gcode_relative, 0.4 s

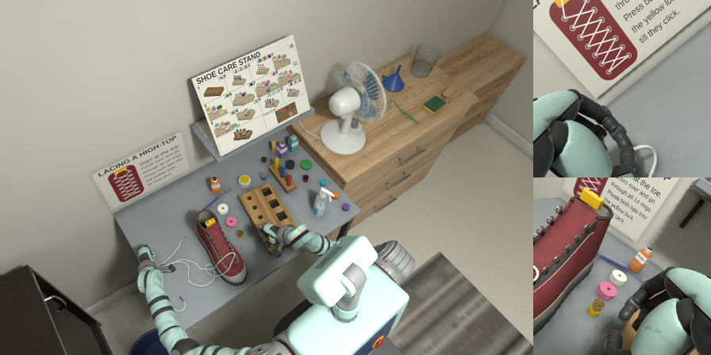R 450 -46 144, 11 26 -96, 99 -6 10, 6, tips 15 26 91, 15 53 92, 5 36 62. L 717 300 26, 35 -20 -91, -93 6 -37, 0, tips 15 -33 91, 17 -42 92, 5 -38 53. Base. Camera -18 365 1505, 42 -36 -83, -62 -78 3

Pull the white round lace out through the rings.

T1 G91 G1 X0.0 Y-0.1 Z0.0 A0.0 B0.0 C0.0 S5.9
T2 G91 G1 X5.7 Y-0.6 Z-9.4 A-0.1 B0.1 C-0.1 S0.0
